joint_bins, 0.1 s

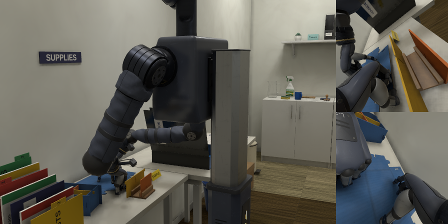R joints 16 17 -20 74 46 -54 -43, 539 -161 14, 2 1 -100, 68 73 3, 70, tips 14 -14 121, 15 99 125, 6 44 74, -10 40 67, -22 39 60. L joints 27 11 -66 77 43 -44 -22, 410 -83 -4, 0 -1 -100, -30 95 -1, 3, tips 16 -22 106, 20 -35 72, 6 -44 74, -10 -40 66, -21 -39 60. Torso joints 801. Base. Camera -498 1073 577, 49 -86 -15, -87 -50 -1

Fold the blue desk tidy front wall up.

128 128 128 128 128 128 128 147 128 128 128 128 128 128 128 128 128 128 128 128 128 128 128 126 132 129 131 138 140 119 7 128 128 128 128 128 128 128 128 128 128 128 128 128 128 128 128 128 128 128
